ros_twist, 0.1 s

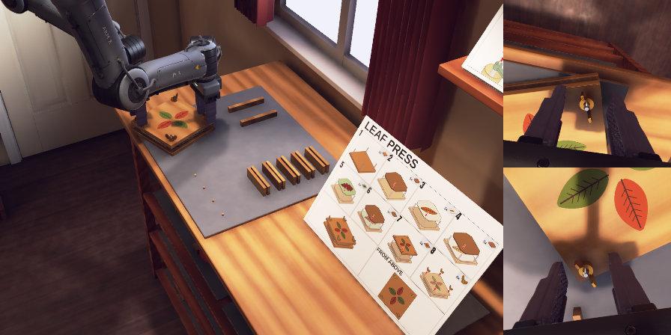R 376 -28 66, 1 0 -100, -9 100 0, 46. L 196 41 66, 0 0 -100, -9 100 0, 46. Base. Camera -77 -1310 1024, 32 69 -65, 91 -42 1

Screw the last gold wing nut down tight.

right_twist: {linear: {x: 0.000, y: 0.000, z: 0.000}, angular: {x: -0.01, y: -0.02, z: 0.15}}
right_gripper: {position: 0.006}
left_twist: {linear: {x: 0.000, y: 0.000, z: 0.000}, angular: {x: 0.00, y: 0.01, z: 0.14}}
left_gripper: {position: 0.006}
cmd_vel: {linear: {x: 0.000, y: 0.000}, angular: {z: 0.00}}
